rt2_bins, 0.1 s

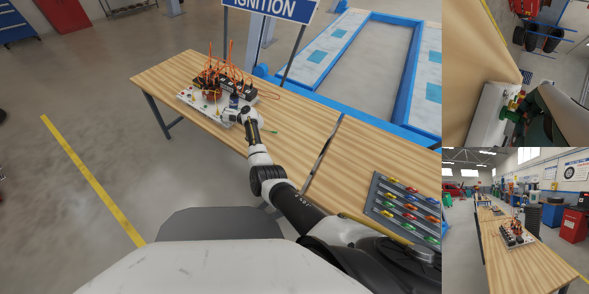R 707 -53 56, 88 6 -46, -7 100 0, 0, tips 12 43 102, 18 53 111, 7 45 62, -10 43 56, -22 42 51. Base. Head -1 55. Camera 74 -3 664, 55 -1 -83, -2 -100 0

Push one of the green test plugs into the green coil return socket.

0 128 128 128 128 128 128 255 128 128 128 128 128 128 128 128 128 128 128 128 128 128 128 128 128 128 128 128
